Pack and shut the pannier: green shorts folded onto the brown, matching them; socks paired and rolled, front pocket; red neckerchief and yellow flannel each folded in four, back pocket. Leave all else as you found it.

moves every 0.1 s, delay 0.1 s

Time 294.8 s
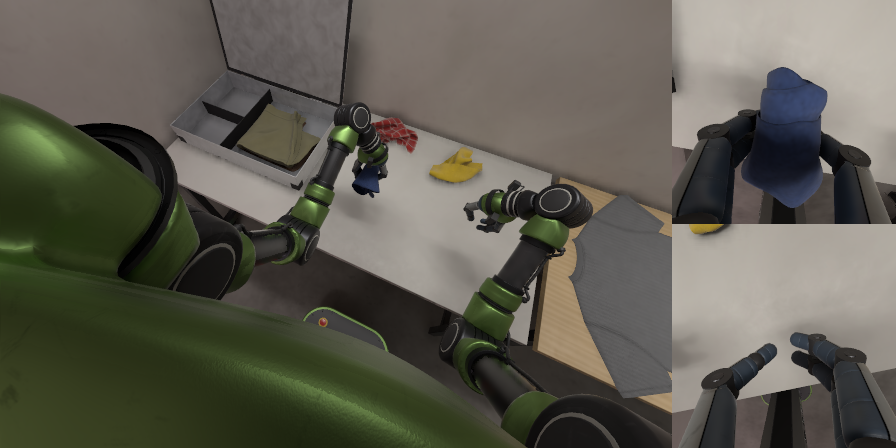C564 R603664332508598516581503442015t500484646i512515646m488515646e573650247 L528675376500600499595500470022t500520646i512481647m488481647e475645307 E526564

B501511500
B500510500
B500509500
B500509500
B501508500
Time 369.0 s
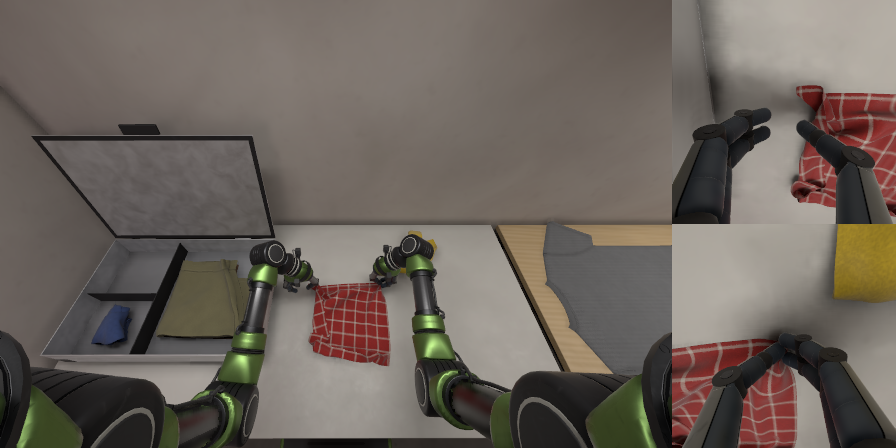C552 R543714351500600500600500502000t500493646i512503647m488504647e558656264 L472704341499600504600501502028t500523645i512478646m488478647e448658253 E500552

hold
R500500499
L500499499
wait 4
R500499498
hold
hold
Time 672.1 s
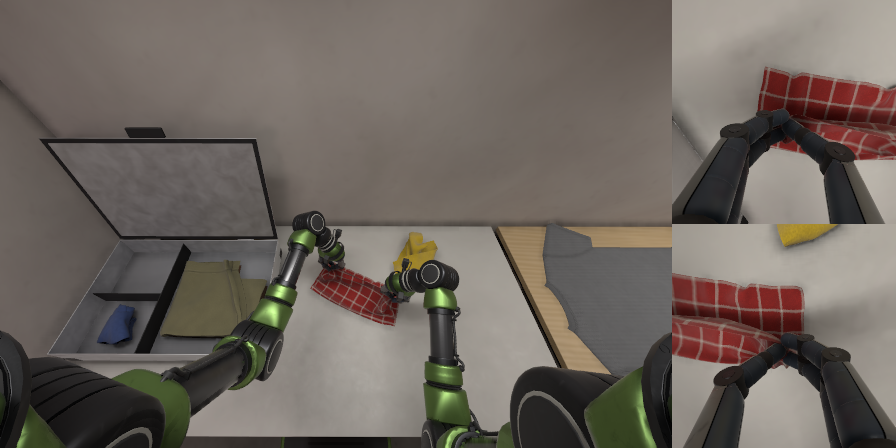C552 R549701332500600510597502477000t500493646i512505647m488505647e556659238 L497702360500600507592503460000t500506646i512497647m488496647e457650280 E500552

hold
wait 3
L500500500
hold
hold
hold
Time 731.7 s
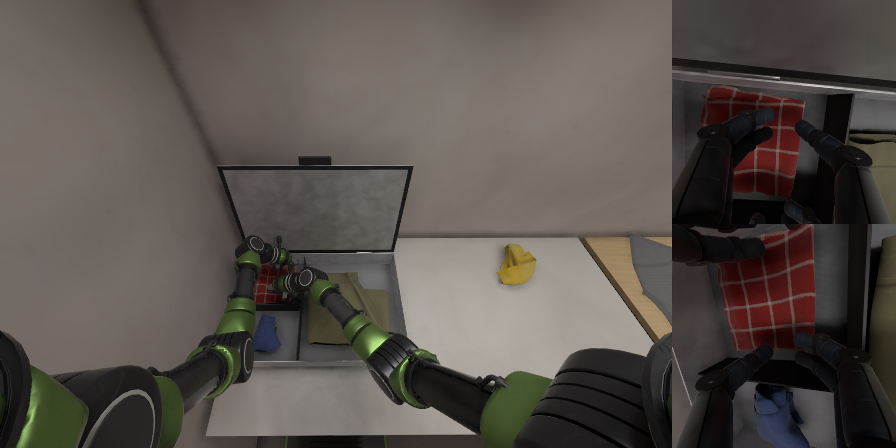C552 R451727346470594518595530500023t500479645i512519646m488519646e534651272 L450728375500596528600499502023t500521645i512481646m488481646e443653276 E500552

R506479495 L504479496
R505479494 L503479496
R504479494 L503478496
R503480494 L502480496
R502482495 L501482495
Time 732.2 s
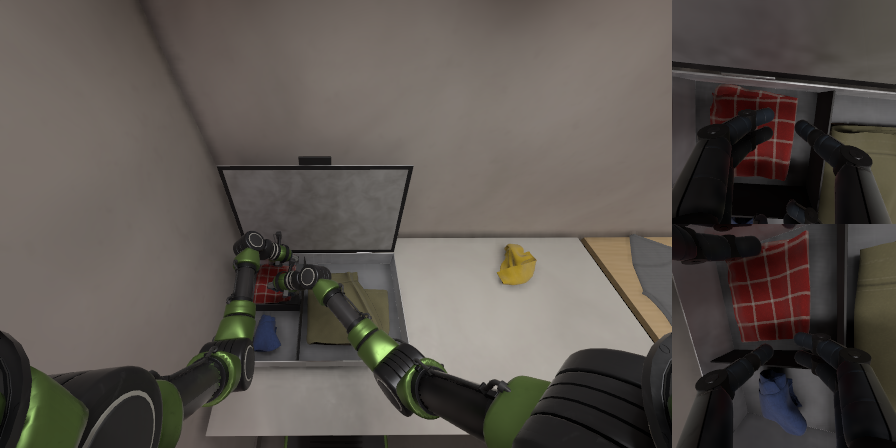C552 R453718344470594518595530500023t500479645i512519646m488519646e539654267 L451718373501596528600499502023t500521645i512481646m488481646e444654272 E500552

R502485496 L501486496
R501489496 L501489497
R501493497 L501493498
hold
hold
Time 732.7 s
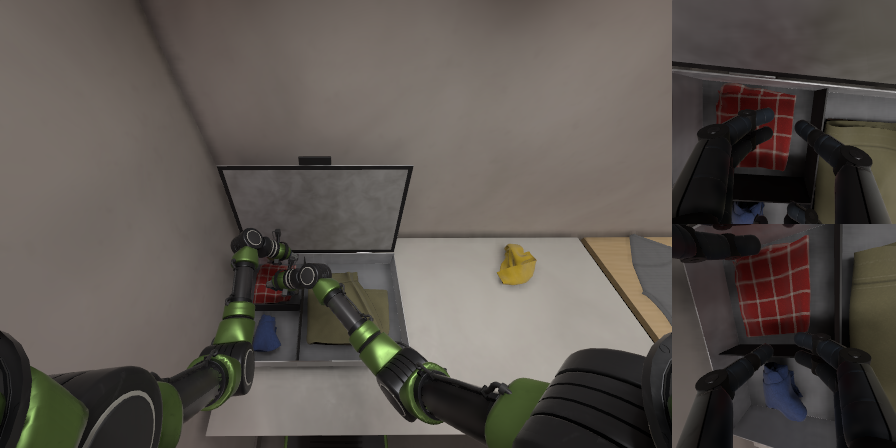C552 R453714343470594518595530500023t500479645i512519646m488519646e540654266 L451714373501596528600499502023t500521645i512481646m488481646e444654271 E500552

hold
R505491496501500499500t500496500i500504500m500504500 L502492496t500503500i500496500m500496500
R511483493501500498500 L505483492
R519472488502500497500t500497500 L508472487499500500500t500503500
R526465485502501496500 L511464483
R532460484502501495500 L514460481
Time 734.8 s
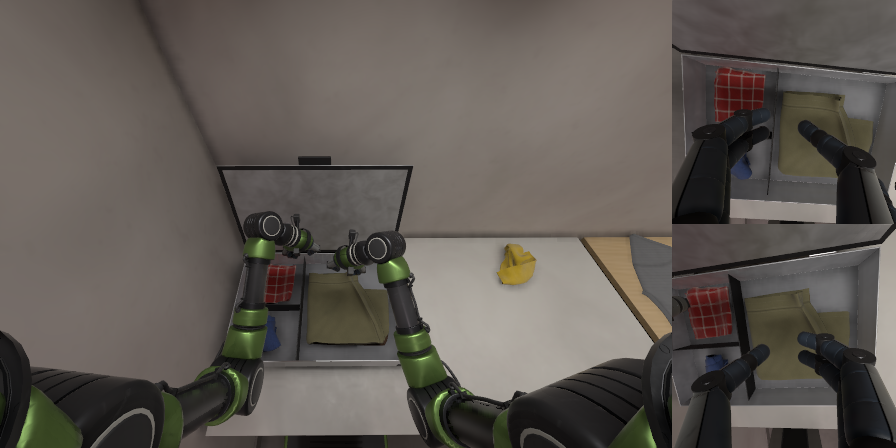C552 R511678346492597524600507502030t500476645i512523646m488523647e554658256 L474679360500597525600500502030t500524646i512477647m488477646e449656265 E500552

R555492527500500495500 L523492498
R550494526500500495500 L520494498
R541496522501500496500 L516497498
R531498517501500497500 L512498498
R518498509
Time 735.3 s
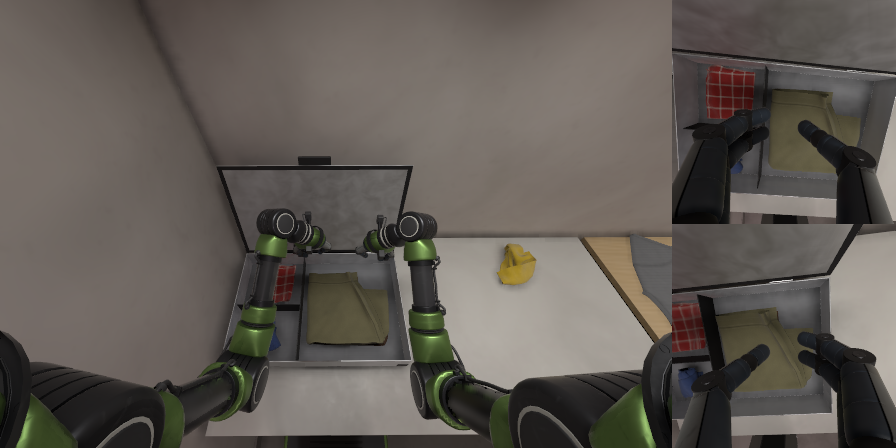C552 R533675357498597524600502502030t500476645i512523646m488523647e556656265 L483676359499597524600500502030t500524646i512477647m488477646e451655267 E500552

hold
R502499500500500499500 L501499499
hold
hold
hold
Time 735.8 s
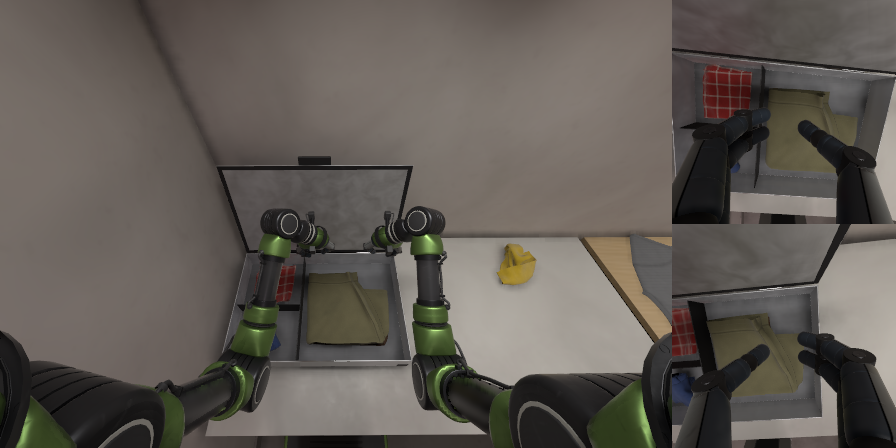C552 R537675360500597524600500502030t500476645i512523646m488523647e557656267 L485676359500597524600500502030t500524646i512477647m488477646e452655267 E500552

R500499499
hold
R499499499 L499500498
hold
hold
L499499499
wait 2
B500499500
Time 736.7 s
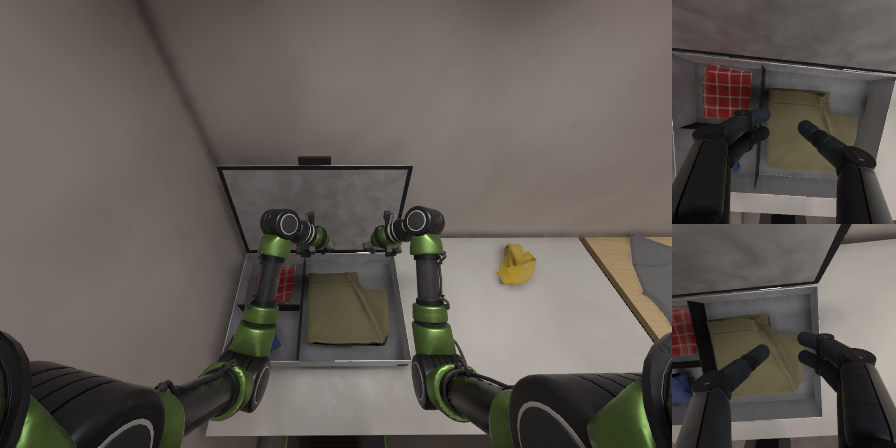C552 R537675360500597524600500502030t500476645i512523646m488523647e557656267 L485676359500597524600500502030t500524646i512477647m488477646e452655267 E500552

R500499499 B500495500
B500490500
B500483500
L503499499500500500500 B500477500
B500471500
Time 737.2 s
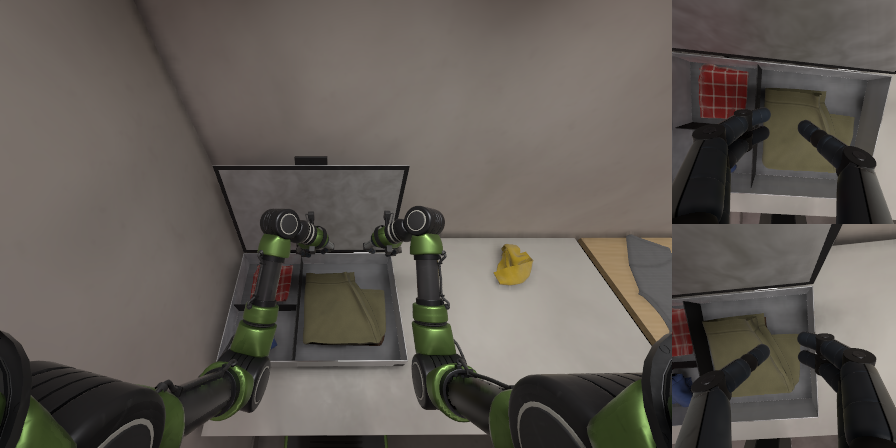C552 R538675360500597524600499502030t500476645i512523646m488523647e557656267 L485676359500597524600499502030t500524646i512477647m488477646e452655267 E500552

B500466500
B500461501
B500456501
B500451501
B500447500
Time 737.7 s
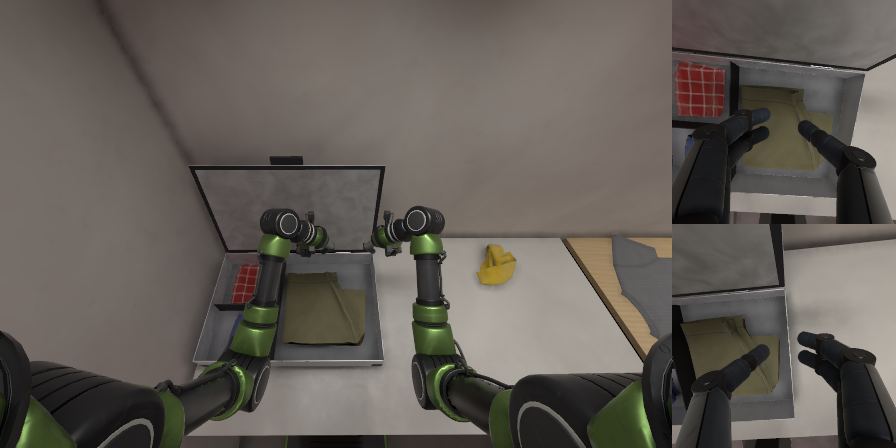C552 R537675360500597524600500502030t500476645i512523646m488523647e555656267 L485676359500597524600499502030t500524646i512477647m488477646e450655267 E500552

B499443500
B499439500
B500436501
B500434501
B500431501
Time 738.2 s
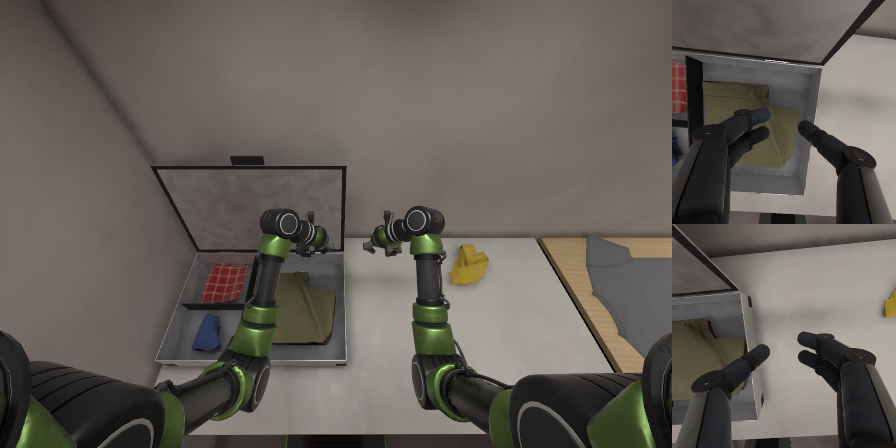C552 R537675360500597524600500502030t500476645i512523646m488523647e557656268 L485676359500597524600500502030t500524646i512477647m488477646e452655267 E500552

L500500499 B500429500
B500428500
B500428501
B500427501
B500427501
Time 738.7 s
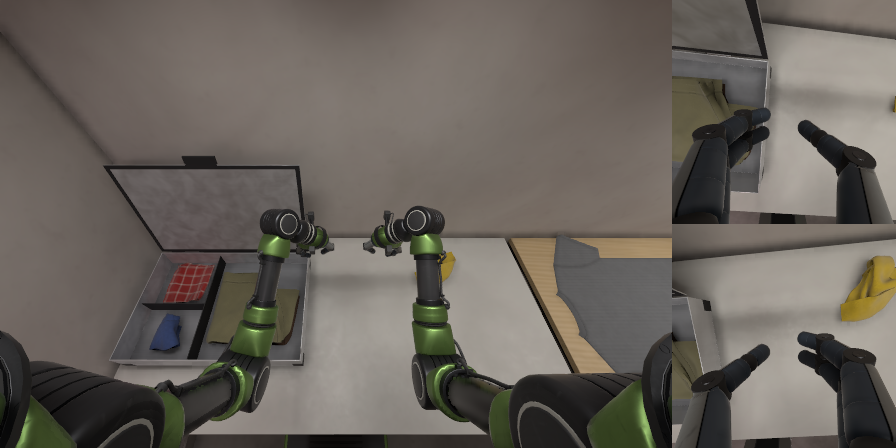C552 R537675360500597524600500502030t500476645i512523646m488523647e556656267 L484676359500597524600500502030t500524646i512477647m488477646e451655267 E500552

B499428500
B499430501
B500432501
B500433501
B500436500
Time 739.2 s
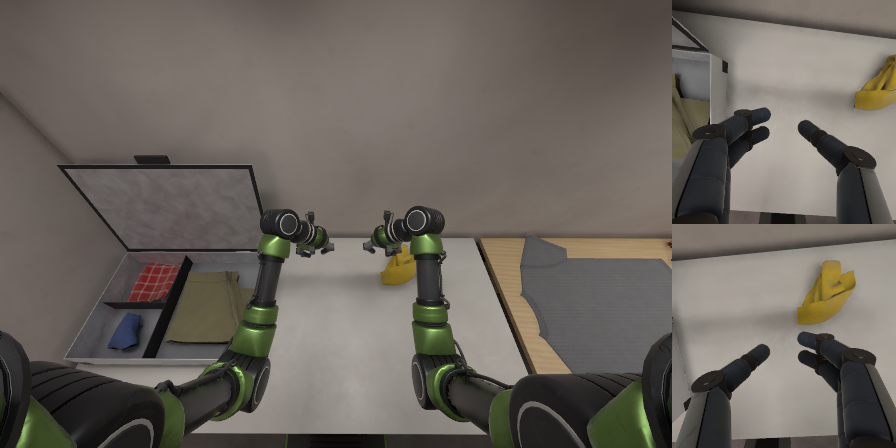C552 R537675360500597524600500502030t500476645i512523646m488523647e553656268 L484676359500597524600500502030t500524646i512477647m488477646e448655267 E500552

B500439500
B500443500
B500446501
B500451501
B500455500
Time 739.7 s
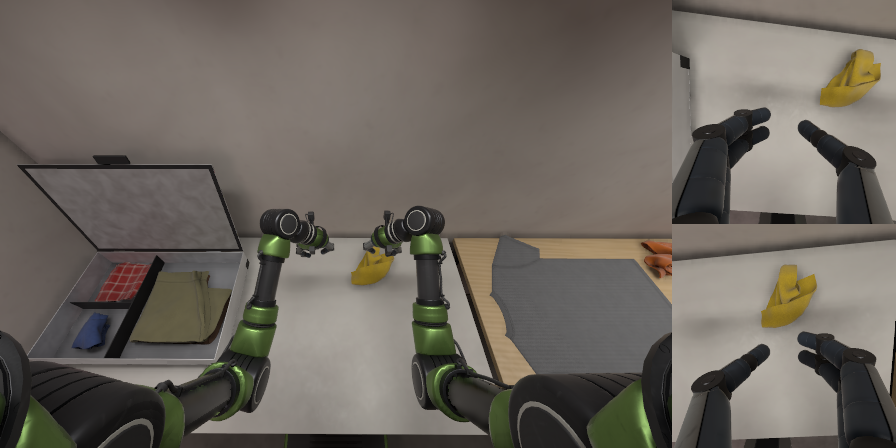C552 R537675360500597524600500502030t500476645i512523646m488523647e556656267 L484676359500597524600500502030t500524646i512477647m488477646e451655267 E500552

B500460500
B500465500
B500471500
B500477500
B500482501
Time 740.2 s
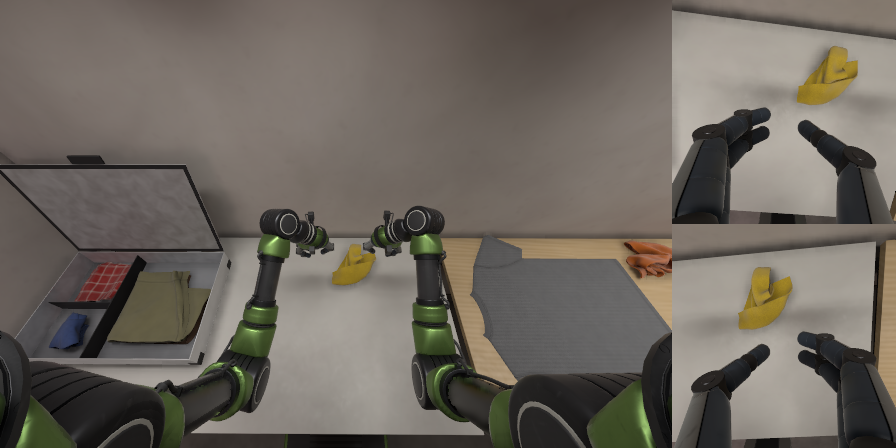C552 R537675360500597524600500502030t500476645i512523646m488523647e554656267 L484676359500597524600500502030t500524646i512477647m488477646e449655267 E500552

B499488501
hold
hold
hold
hold
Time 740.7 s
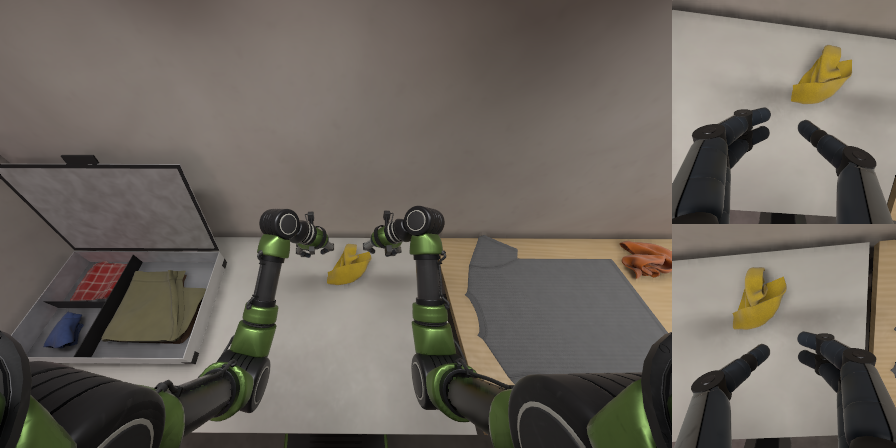C552 R537675360500597524600500502030t500476645i512523646m488523647e556656268 L484676359500597524600500502030t500524646i512477647m488477646e451656267 E500552

hold
hold
hold
hold
hold
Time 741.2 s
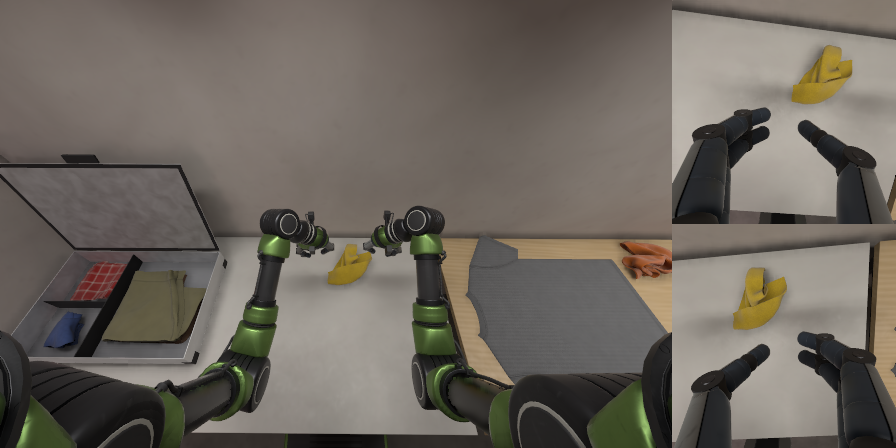C552 R537675360500597524600500502030t500476645i512523646m488523647e556656267 L484676359500597524600500502030t500524646i512477647m488477646e451655267 E500552

hold
R499500499 L499500499
R500504499e500504501 L500504499e500504501
R500511499e500512501 L500511499e500512501
R500520499e500520501 L500520499e500520501
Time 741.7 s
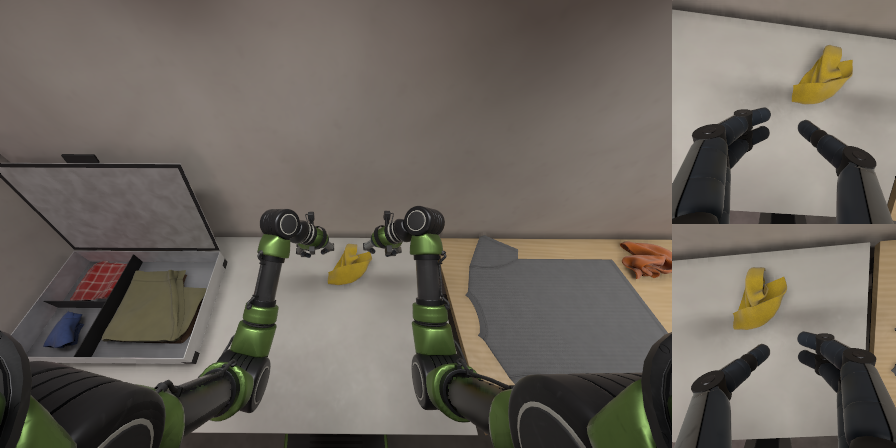C552 R537675360500597524600500502030t500476645i512523646m488523647e557655267 L485676359500597524600500502030t500524646i512477647m488477646e452655267 E500552

R500528499e500525500 L500528499e500525500
R500531499e500527499 L500531499e500527499
R500531499e500527499 L500531499e500527499
R500527499e500527500 L500527499e500527500
R500527499e500527501 L500527499e500527501
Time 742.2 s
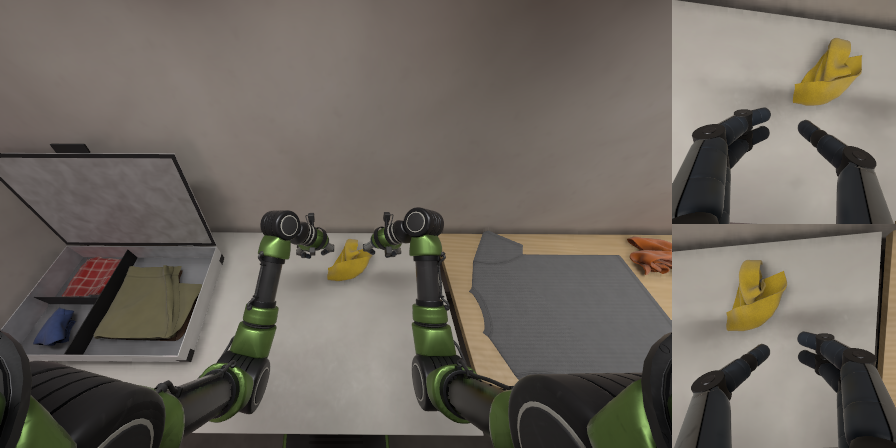C552 R537677360500597524600500502030t500476645i512523646m488523647e557656267 L485677359500597524600500502030t500524646i512477647m488477646e451656266 E500552

R500526499e500527501 L500527499e500527501
R500526499e500527501 L500527499e500527501
R500526499e500527501 L500526499e500527501
R500526499e500527501 L499525499e500527501
R500526499e500527501 L499526499e500527501
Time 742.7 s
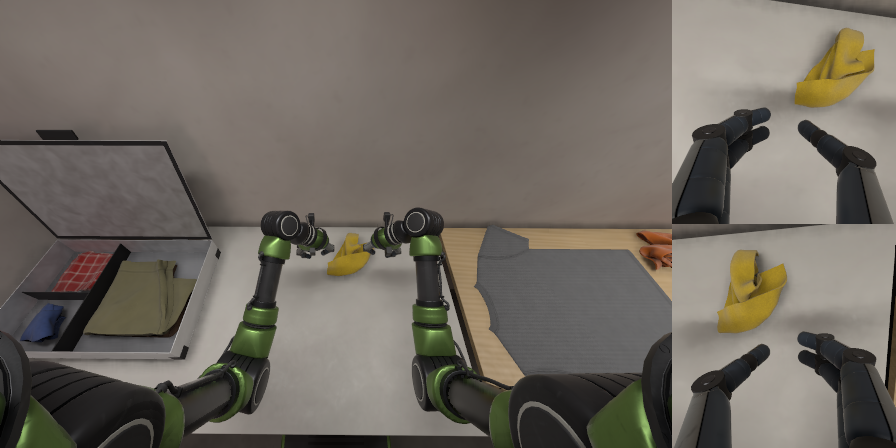C552 R537677360500597524600500502030t500476645i512523646m488523647e557655267 L485678359500597524600500502030t500524646i512477647m488477646e451654266 E500552

R500525499e500527502 L500525499e500527501
R499521499e500527503 L500521499e501527503
R499513499e500520504 L500513499e501520503
hold
R500501499 L500501499
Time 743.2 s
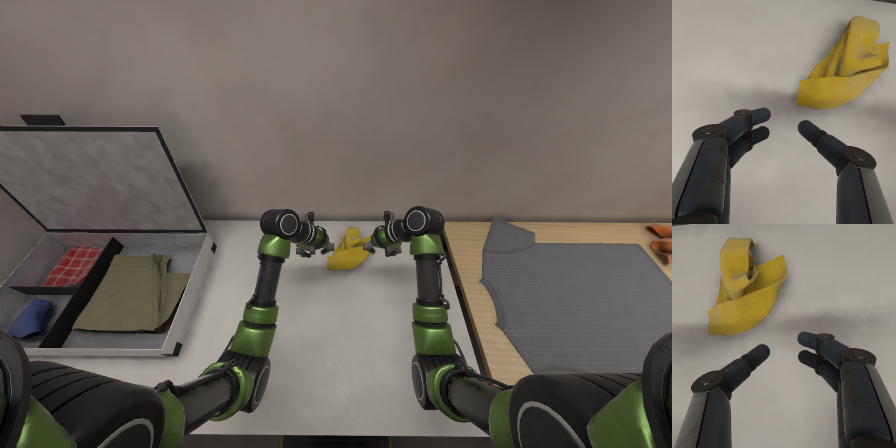C552 R537675360500597524600500502030t500476645i512523646m488523647e557656267 L485675359500597524600500502030t500524646i512477647m488477646e451655267 E500552

hold
hold
L503502503499499500500t500502500i500498500m500499500
L507505507498497500500
L512509513496495499500t500501500i500499500m500499500
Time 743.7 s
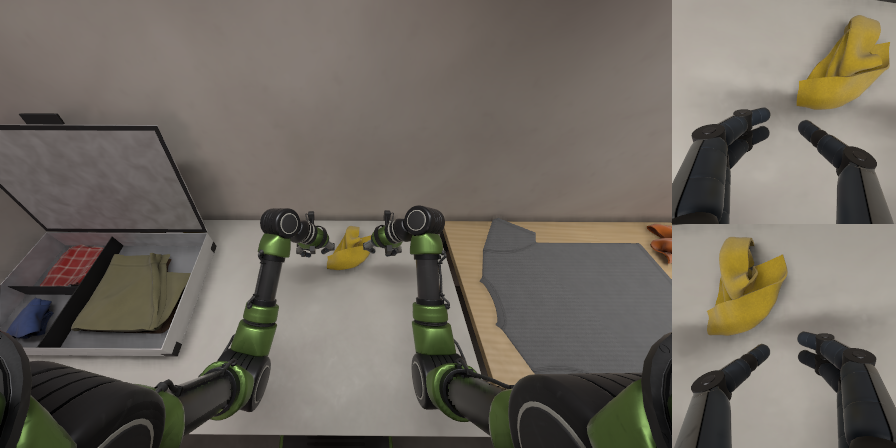C552 R537675360500597524600500502030t500476645i512523646m488523647e557656268 L485676360500597523600500503032t500525646i512476647m488476646e452655268 E500552

L515513517494494499500
L517516520493493498500
L518519521493492498500
L518522519493492498500
L518524517493492498500
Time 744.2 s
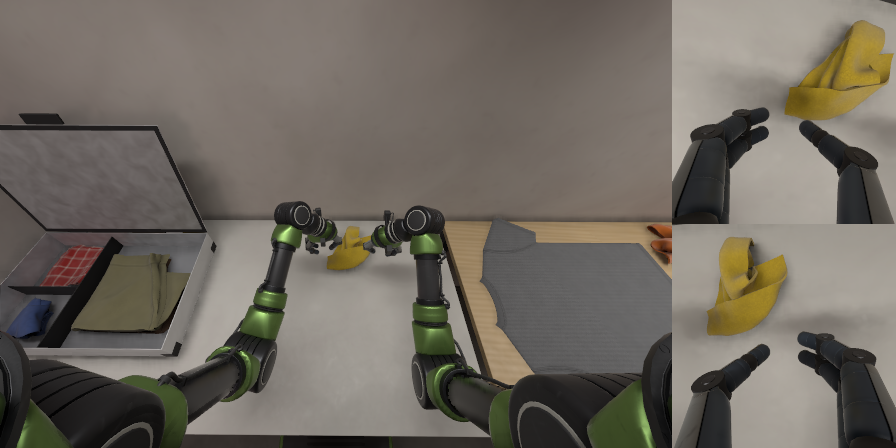C552 R537675360500597524600500502030t500476645i512523646m488523647e557656267 L491682367500599515599498512033t500526646i512476647m488476646e454653275 E500552

L517525515493493497500
L515527514493494497500
L513527511494494496500
L511525509495495497500
L508521506496496497500
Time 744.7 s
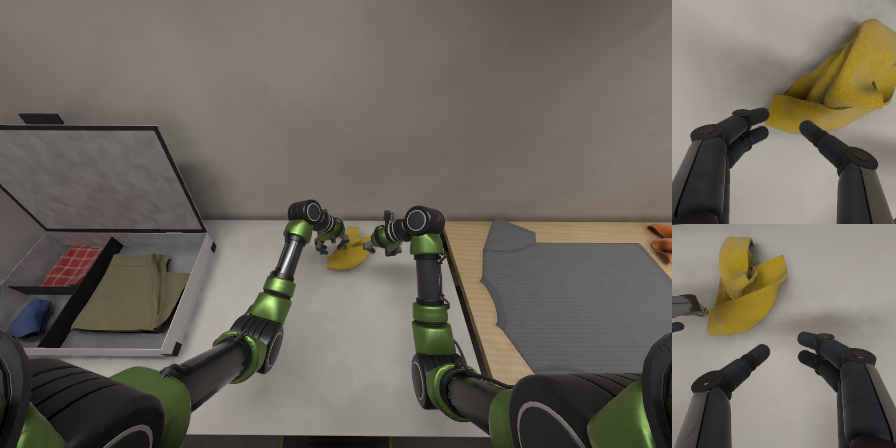C552 R537675360500597524600500502030t500476645i512523646m488523647e556656267 L498693373503600504598496522033t500526646i512476647m488476646e457649283 E500552

L506515504497497498500
L503509501
L501504500500499499500
hold
hold
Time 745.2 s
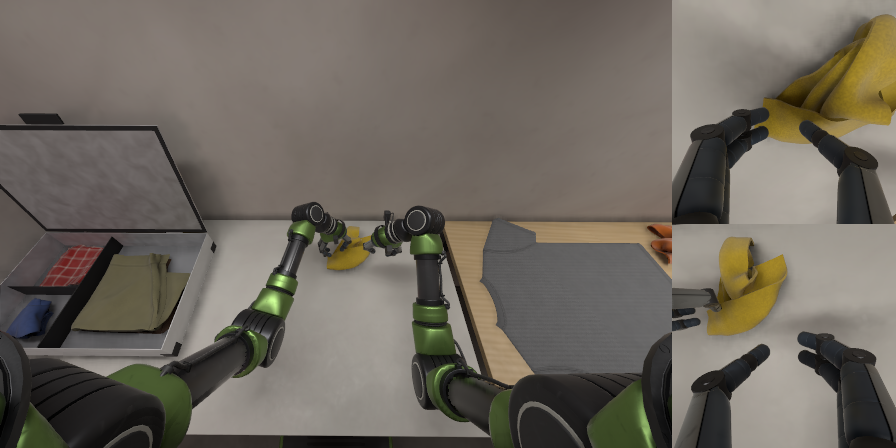C552 R537675360500597524600500502030t500476645i512523646m488523647e557656267 L500698374505600501597495525033t500526646i512476647m488476646e458648286 E500552

hold
L499502499
L499505499t500495499i500503499m500503499
L498510499500501499500t500497500i500502500m500502500
L498513499t500495498i500504499m500504499
L498516499t500501500i500501500m500501500
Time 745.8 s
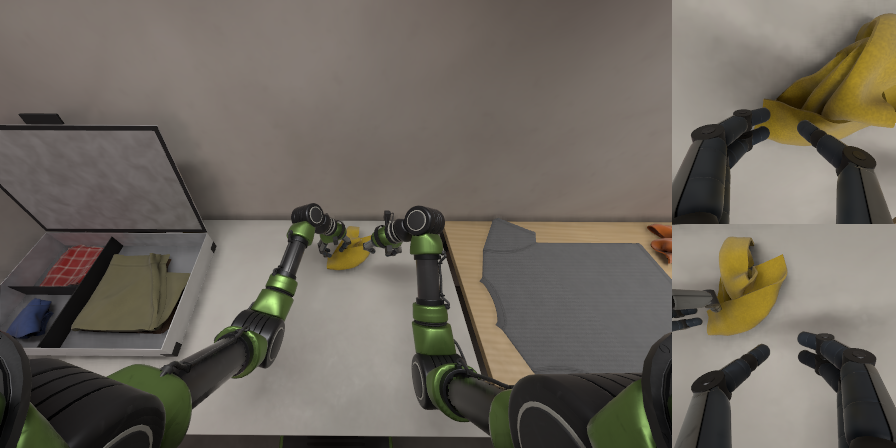C552 R537675360500597524600500502030t500476645i512523646m488523647e557656267 L500701374506600501597494525028t500523645i512477646m488478646e458648285 E500552

L498517499500501499500t500501501
L498516499t500502501m500499501
L498515499
L499512499
L500509498
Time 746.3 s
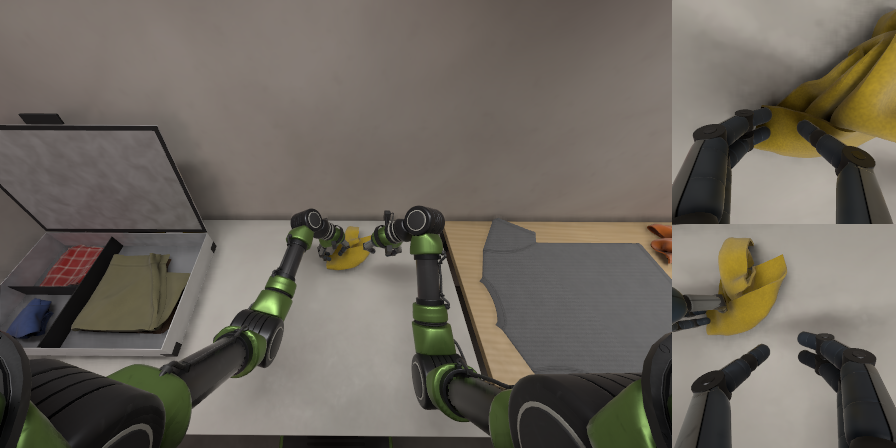C552 R537675360500597524600500502030t500476645i512523646m488523647e557656267 L499707374507600501597493524028t500523645i512478646m488478647e457648286 E500552

hold
hold
hold
L499501499
hold
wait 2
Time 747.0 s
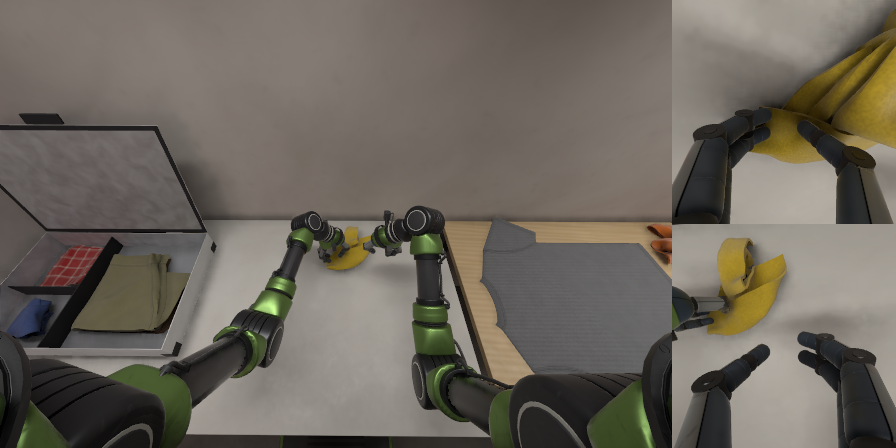C552 R537675360500597524600500502030t500476645i512523646m488523647e557656267 L499709374507600501597493524028t500523645i512478646m488478647e457648286 E500552

hold
hold
L500501499
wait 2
Lt500495500i500504500m500505500
hold
Lm500505500
Lt500495500i500504500m500505500
Lm500505500
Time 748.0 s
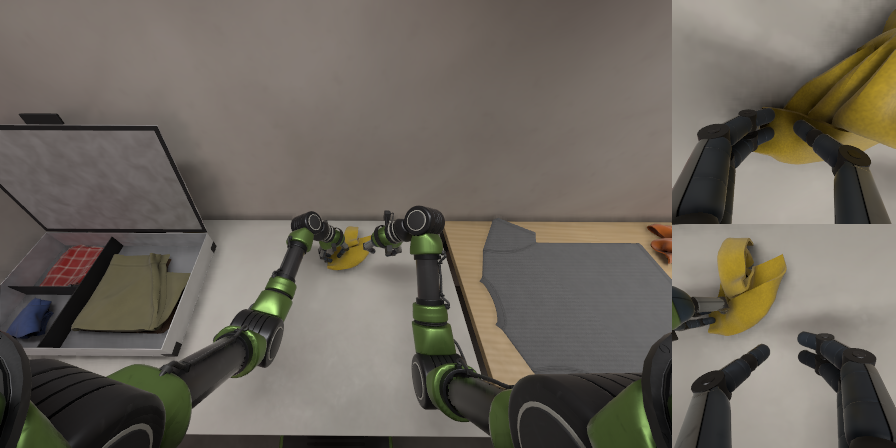C552 R537675360500597524600500502030t500476645i512523646m488523647e557656267 L499709374507600501597493524019t500519645i512482646m488483646e457648286 E500552

Lt500496500i500504500m500505500
L500501499t500495500i500504500m500505500
Lt500495500i500504500m500505500
Lt500495500i500504500m500505500
Lt500495500i500504500m500505500
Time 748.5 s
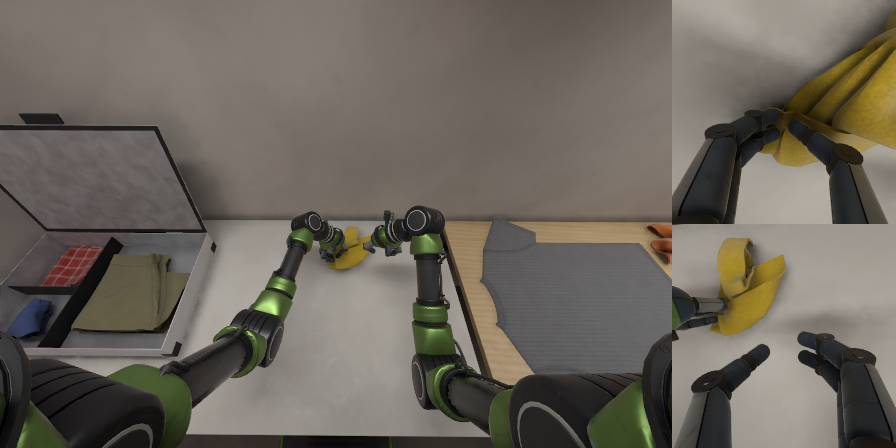C552 R537675360500597524600500502030t500476645i512523646m488523647e557656268 L499709374507600501597493524007t500513646i512488646m488489647e457648286 E500552

Lt500494500i500504501m500505500
Lt500493499i500504500m500506499
Lt500498499i500505500m500502499
Li500506500
Li500506500
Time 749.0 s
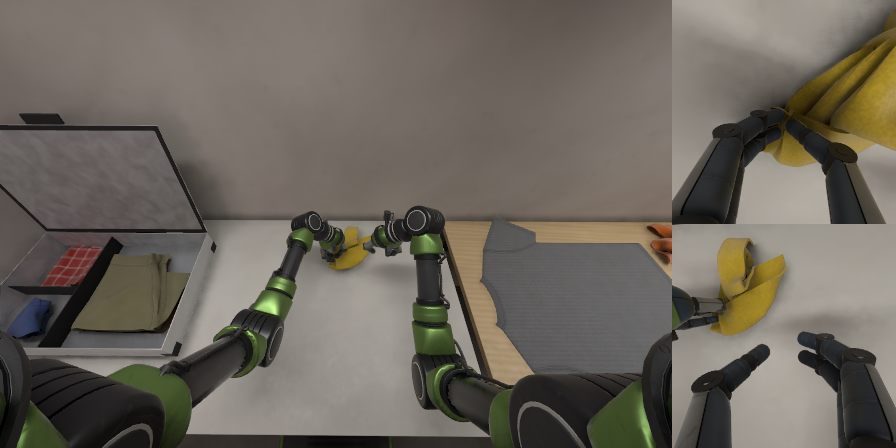C552 R537675360500597524600500502030t500476645i512523646m488523647e557656268 L499709375507600501597493524002t500511647i512492647m488491647e457648286 E500552

Li500507499
L500500499t500494498i500504498m500504499
Lt500488495i500508496m500509497
L500501499t500482491i500513493m500513494
Lt500481491i500514493m500514494
Lt500482491
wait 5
L499497499
L499494498
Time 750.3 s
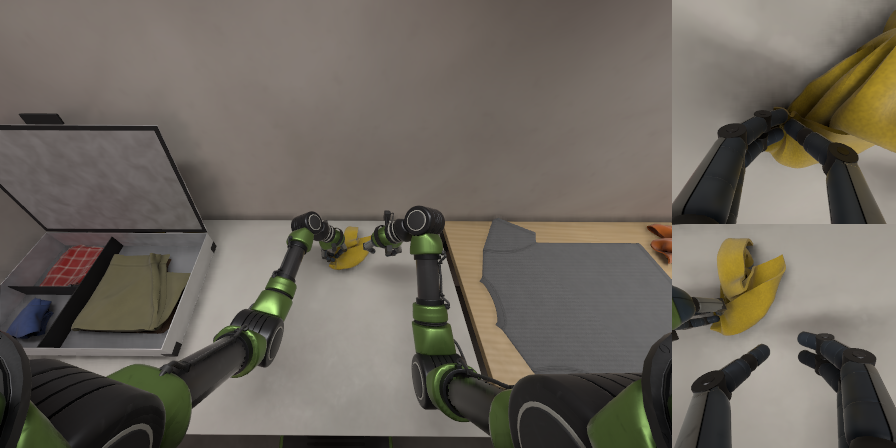C552 R537675360500597524600500502030t500476645i512523646m488523647e557656268 L499709374507600501597493524000t500509645i512495647m488493646e457648286 E500552

L498490497
L498487496
L497484495501501501500
L496482494500502502500
L495482493500503503500
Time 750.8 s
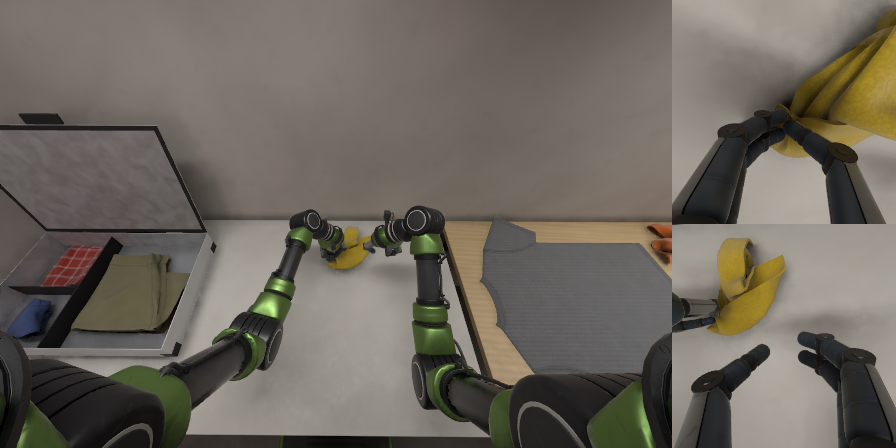C552 R537675360500597524600500502030t500476645i512523646m488523647e557656267 L498705373506600502597494523000t500508645i512495647m488495646e457648284 E500552

L495482492499503503500
L495484491499503504500
L495486491
L495489493500502503500
L496492494500502502500
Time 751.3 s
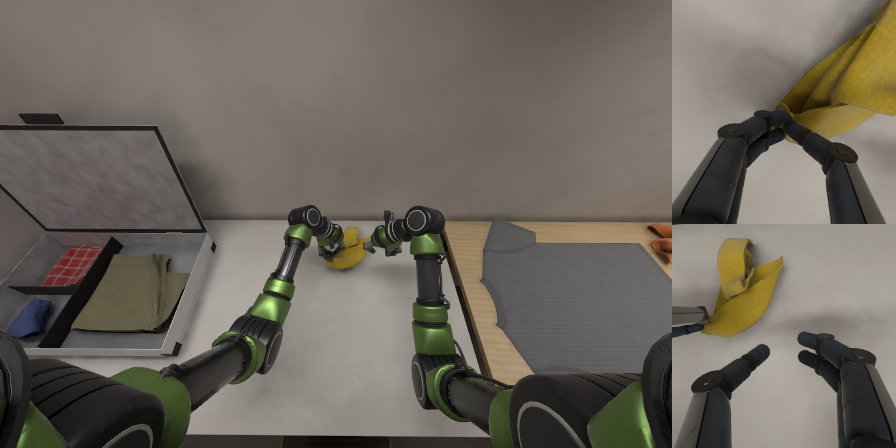C552 R537675360500597524600500502030t500476645i512523646m488523647e557656267 L496699370502600501598498519000t500508645i512495647m488495646e457649283 E500552

hold
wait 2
L499499499
hold
hold
R503499496 L499495496
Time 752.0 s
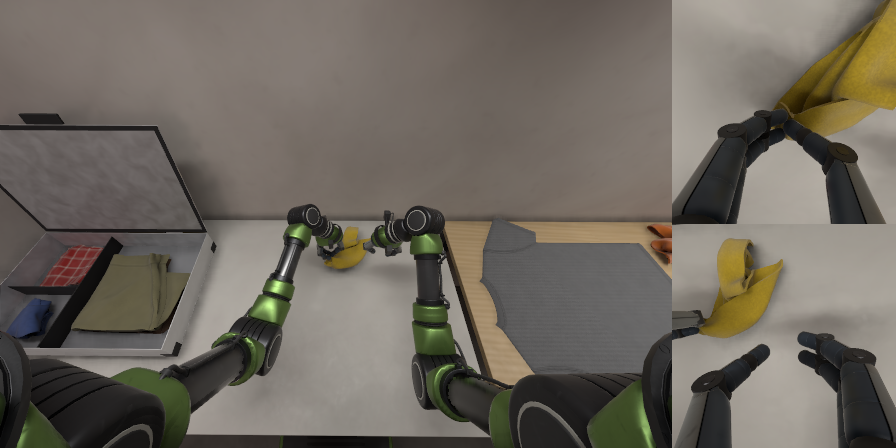C552 R537675360500597524600500502030t500476645i512523646m488523647e557656267 L495697369500600501598500518000t500508645i512495647m488495646e457649282 E500552

R507498494 L498490494501501500500
R513498490 L497483490502501500500
R517498488 L497477487503502500500
R519498485499501500500 L497473484504502501500
R521498483 L498471481504503501500
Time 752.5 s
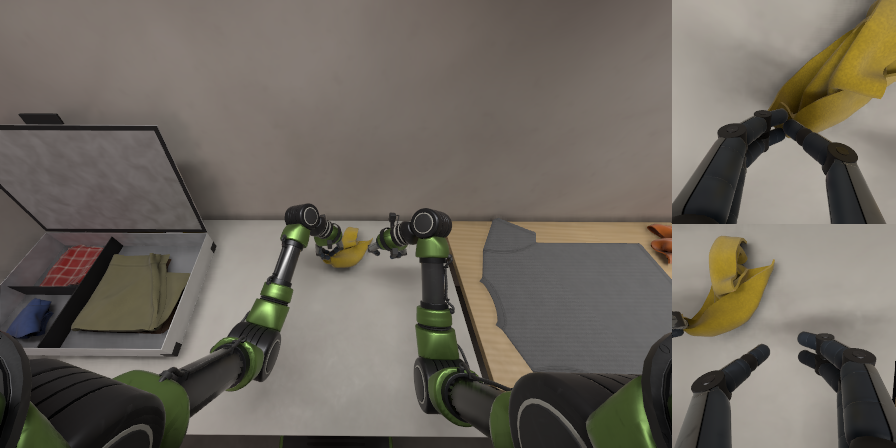C552 R541675357500597524600500502030t500476645i512523646m488523647e557656265 L495692366500600503599499516000t500508645i512495647m488495646e456651280 E500552

R522499482 L498470480504503501500
R522499482499500500500 L499470480504503500500
R521499482499500500500 L500471479504503500500
R521500481498500500500 L500472478504503500500
R521501481 L502473477504503501500
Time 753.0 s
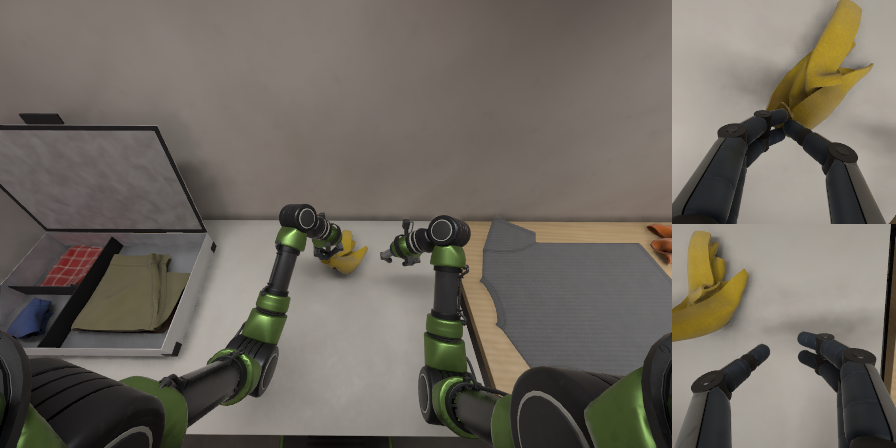C552 R550675350500597523600500501030t500476645i512523646m488523647e559657261 L494680359500600509599499512000t500508645i512495647m488495646e455653274 E500552

R521502480498500500500 L503474476503503501500
R520504480498500500500 L506475475503503501500
R520505480497500499500 L507475474503503500500
R519506480497500499500 L509475474503503500500
R518507479 L509475475502503500500
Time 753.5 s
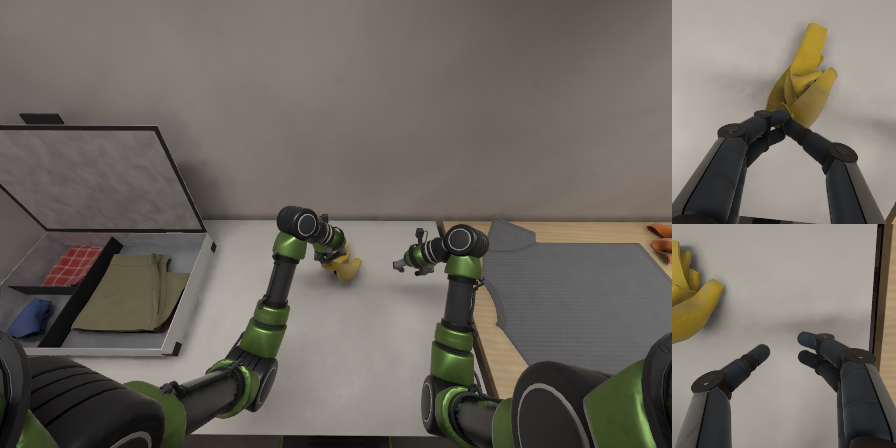C552 R560676342500598520600500501030t500476645i512523646m488523647e560658255 L497668348500599515600499508000t500508645i512495647m488495646e455655267 E500552

R515507481498501500500 L510474477502503500500
R510505487 L509475480502503500500
R505503493 L506482486502502500500
L503490492
hold
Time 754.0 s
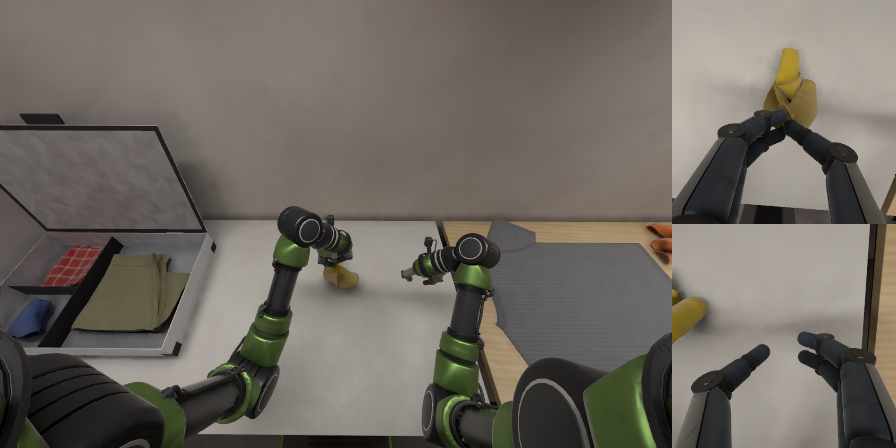C552 R564678337500598518600500500030t500476645i512523646m488523647e559658252 L500660342500598518600499504000t500508645i512495647m488495646e456655266 E500552

hold
hold
R499498499 L500498499
R499494499e500494500 L500493499e501494501
R499487499e500487500 L499486499e500487501
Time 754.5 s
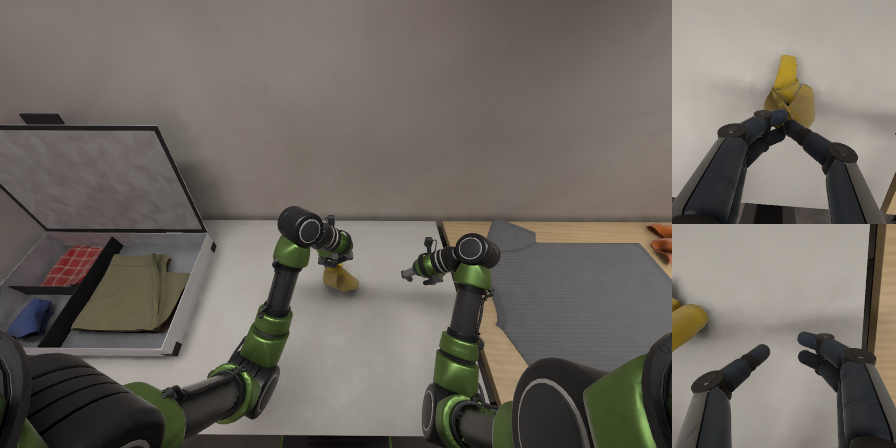C552 R564678337500598518600500500030t500476645i512523646m488523647e559658252 L500660341500598518600499504000t500508645i512495647m488495646e456655266 E500552

R500478499e500479500 L499478499e500479501
R500471499e500475501 L499472499e501474502
R500466498e501473503 L499467499e502472504
R499467499e501473503 L500468499e502472504
R499470499e500473502 L500470499e501473503
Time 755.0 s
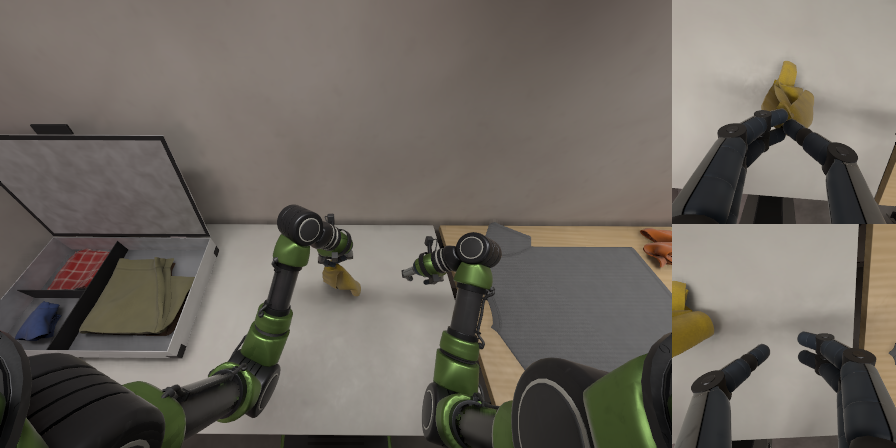C552 R564677337500598518600500500030t500476645i512523646m488523647e559658252 L500658341500598518600499504000t500508645i512495647m488495646e456655267 E500552

R499472499e500473501 L500472499e501473501
R500473499e500473500 L499472499e500472501
R500473499e500472500 L499472499e500472501
R500473499e500472500 L499473499e500472500
R499472499e500472500 L499472499e500472500
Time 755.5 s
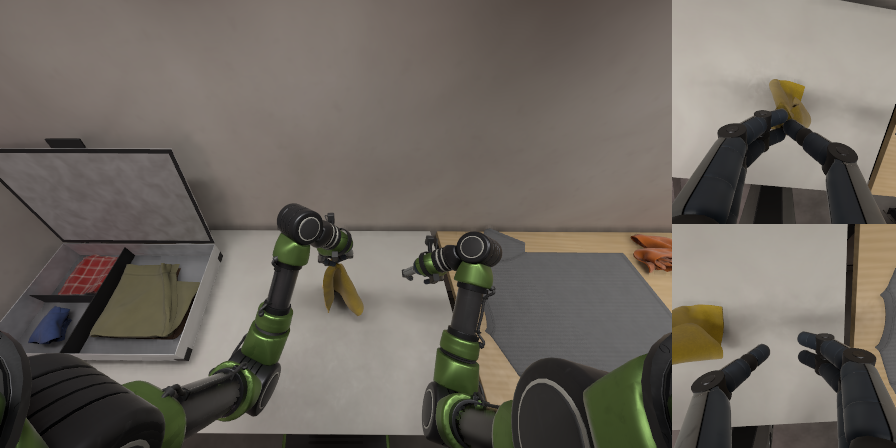C552 R564677337500598518600500500030t500476645i512523646m488523647e559659252 L500658341500598518600499504000t500508645i512495647m488495646e456656267 E500552

R499472499e500472500 L499473499e500472500
R499472499e500472500 L499471499e500472501
R499472498e500472500 L500472499e500472500
R499475498e500472499 L500475498e500473498
R500482499e499476498 L500482498e499477497
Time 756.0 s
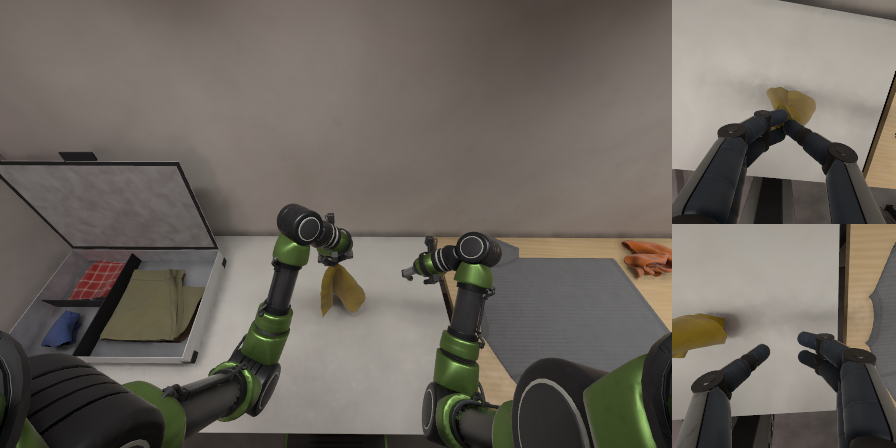C552 R564677337500598518600500500030t500476645i512523646m488523647e559658252 L500658341500598518600499504000t500508645i512495647m488495646e456655267 E500552

R500490499
L499496499
hold
hold
hold
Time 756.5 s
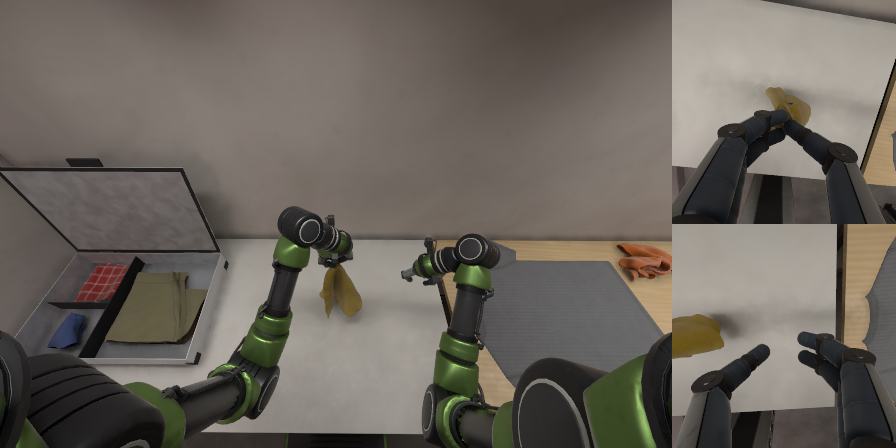C552 R564679337500598518600500500030t500476645i512523646m488523647e559658251 L500660341500598518600499504000t500508645i512495647m488495646e456655266 E500552

hold
hold
hold
hold
hold
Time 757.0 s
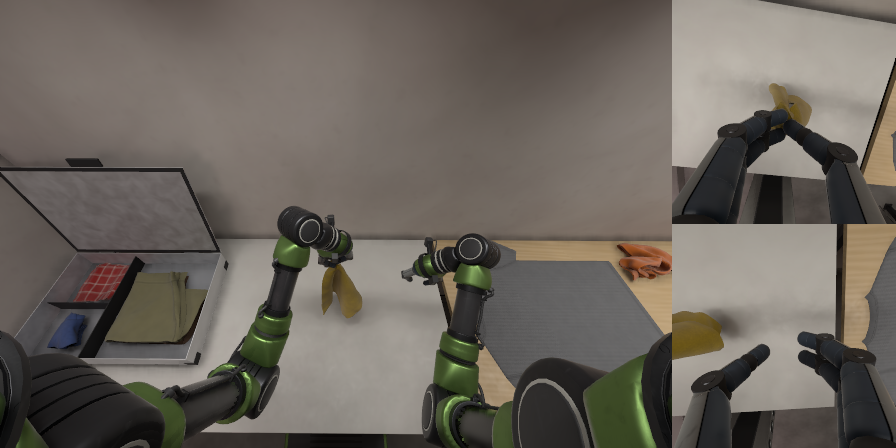C552 R564679337500598518600500500030t500476645i512523646m488523647e559658251 L500660341500598518600499504000t500508645i512495647m488495646e456655266 E500552

hold
hold
hold
hold
hold
